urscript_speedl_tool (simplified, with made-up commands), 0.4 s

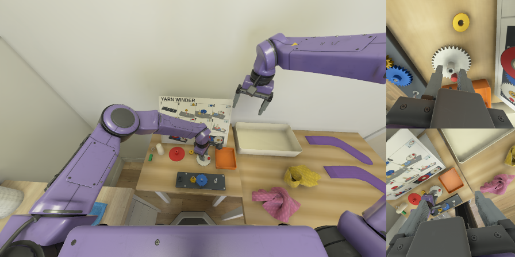R 224 364 395, 0 100 0, 91 0 -42, 94. L 62 682 331, 12 99 -8, 52 1 85, 32. Base. Head 0 52. Camera 727, 0 79 62, 100 0 0

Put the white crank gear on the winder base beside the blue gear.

right: speedl(in_tool([0.000, 0.000, 0.000, 0.00, 0.00, 0.00]), a=5)
right: rq_move(0)
left: speedl(in_tool([0.002, 0.001, 0.032, -0.02, 0.01, 0.00]), a=5)
left: rq_move(167)
set_base([0.000, 0.000, 0.000])
set_head([0.00, 0.00])
